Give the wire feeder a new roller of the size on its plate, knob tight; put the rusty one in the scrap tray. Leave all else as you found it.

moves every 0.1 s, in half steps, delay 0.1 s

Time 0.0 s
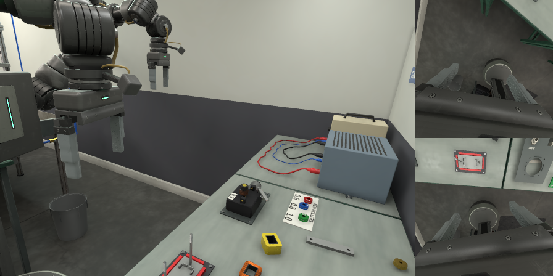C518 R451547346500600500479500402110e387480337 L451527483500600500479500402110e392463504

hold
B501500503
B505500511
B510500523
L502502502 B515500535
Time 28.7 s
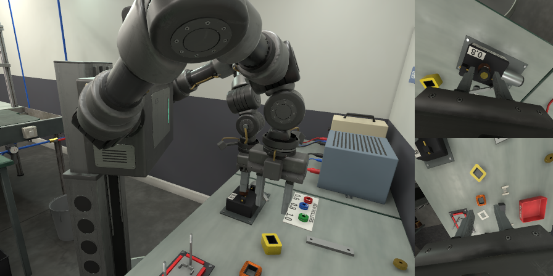C518 R535576359500600500587500450044e494487317 L532600422500600500552500585041e528494474

L500500500498630500500e498496502
L502500502500628500500e502502502
L500500500500628500500e500500500
L500498500500628500500e500500500
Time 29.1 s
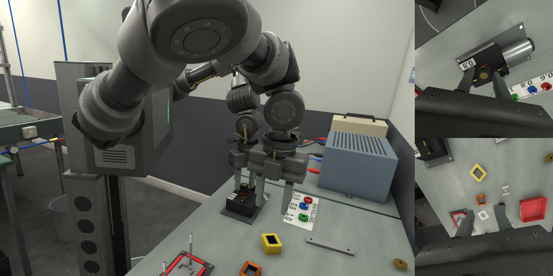C518 R535576359500600500587500450044e494487317 L532600422500600500599500513041e528493474

L500500500500630500500e504504503
L500500500500628500500
L500500500500630500500e500500500
L500498502500602500460e504504503
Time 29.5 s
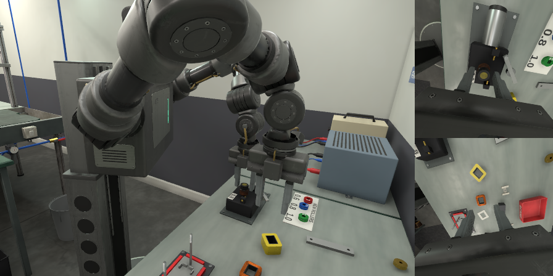C518 R535577359500600501587500450044e494487317 L532600422500600500571500430041e527493474

L498500500500554500500
L500500500500516500500
L500500500
hold
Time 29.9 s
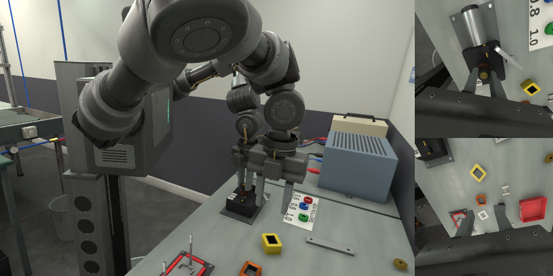C518 R535577359500600501587500450044e494487317 L532600422500600500552500415025e528494474

hold
L500498500500472500500
L500494500500426500500
L500492500500388500500
L500492500500372500500
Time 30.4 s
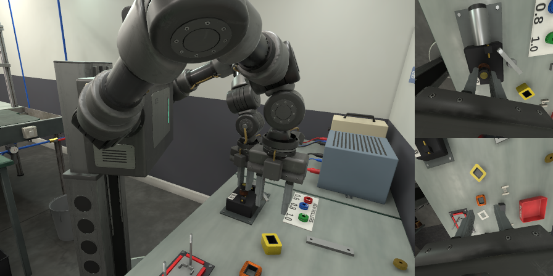C518 R535577359500600501587500450044e494487317 L532600422500600500576500436025e530496475

L500490500500370500500
L500490500500370500500
L500490500500370500500e512518512
L500490500500372500500e510516512
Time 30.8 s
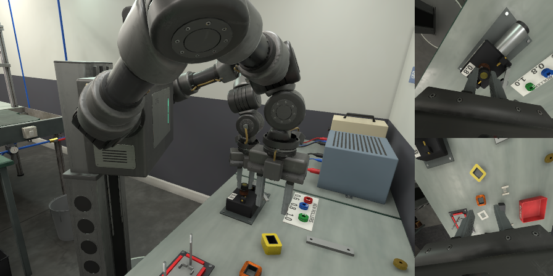C518 R535577359500600501587500450044e494487317 L532600422500600500598500520025e533502478

L500490500500372500500e511518510
L498490500500370500500e511520510
L498490500500370500500e511520510
L498490500500370500500e509518507
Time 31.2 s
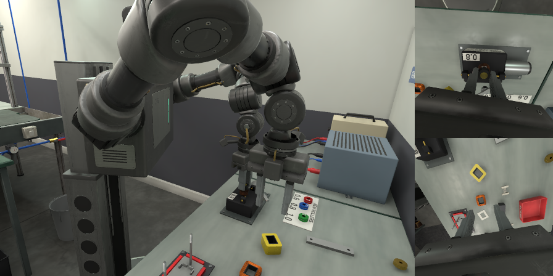C518 R535577359500600501587500450044e494487317 L532600422500600500545500589025e536507479

L498490500500372500500e502502502
L498490500500370498500e500498502
L498490500500372498500e496488499
L498490500500370500500e498492502
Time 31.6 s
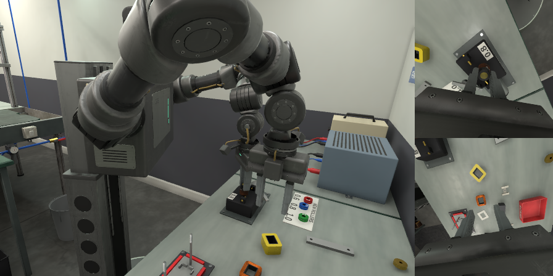C518 R535577359500600501587500450044e494487317 L532600422500600500459500591025e536508479

L498490500500372500500e496490499
L498490500500372500500e498494500
L498490500500370498500e500496502
L500490500500370498500e498492500
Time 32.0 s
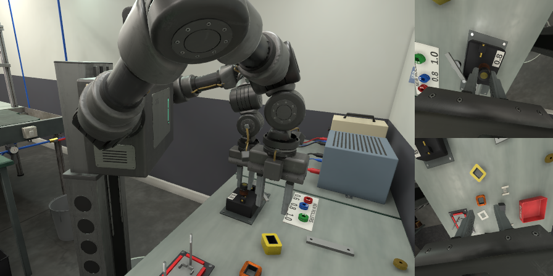C518 R536576359500600500587500450044e494487317 L532600422500600500403500525025e536508479

L500490500500370500500e500498502
L500490500500370498500e503506505
L500490500500398498500e500502500
L500490500500446500500e498492500
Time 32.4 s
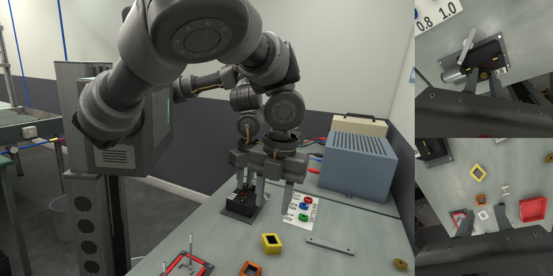C518 R535577359500600501587500450044e494487317 L532600422500600500419500441025e537510480

L500490500500482500500
hold
hold
L500490500500502498516
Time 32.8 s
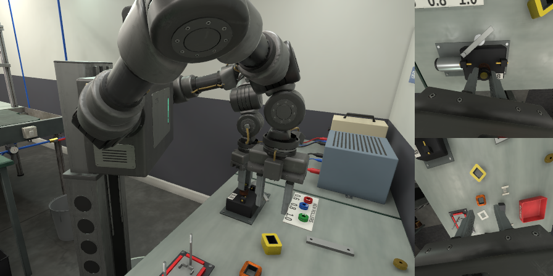C518 R535577359500600501587500450044e494487317 L532600422500600500429500429025e537509480

hold
hold
L500492500500500500500
hold
hold
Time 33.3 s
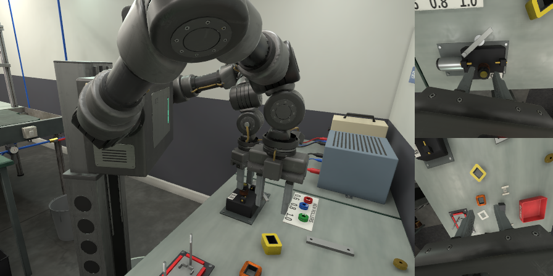C518 R535576359500600501587500450044e494487317 L532598422500600500429500429041e537508480

L500502500500508500500
L498504500500550500500
L498506502500596500500
L500504502500622500500e489476492
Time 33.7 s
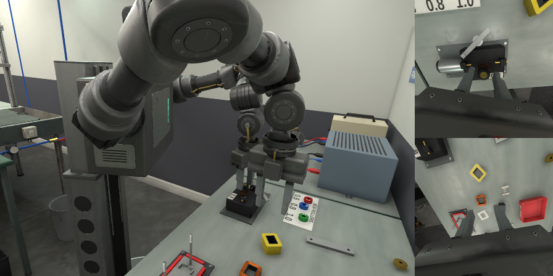C518 R535577359500600501587500450044e494487317 L532599422500600500416500447041e536508479

L500502500500630500500
L500500500500630500500
L500498500500628500500e485470492
L500498502500628500500
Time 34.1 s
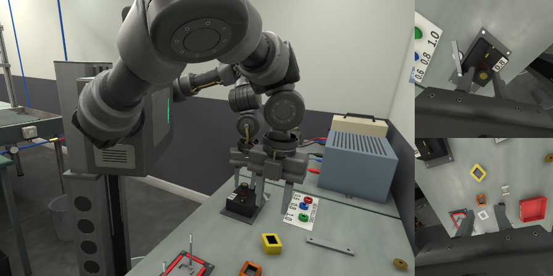C518 R535577359500600501587500450044e494487317 L532600422500600500405500533041e533502478

L500498500500628500500
L500500500500628500500e483472489
L500500500500628500500
L500500500500630500500
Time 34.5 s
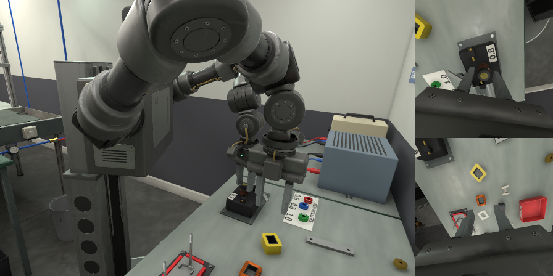C518 R535577359500600500587500450044e494487317 L532600422500600500466500594041e530497475

L500498500498630500500e479472489
L500498500498628500500e488484496
L500498502500630500500
L500500502500630500500e500500500
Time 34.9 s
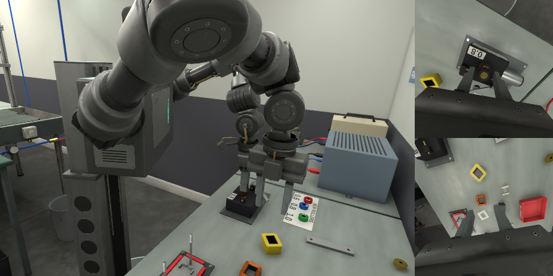C518 R535577359500600501587500450044e494487317 L532600422500600500552500585041e527493474

L500500500500628500500e500500500
L500500500500628500500e506506503
L500500500500630500500
L500500500500630500500e502502502
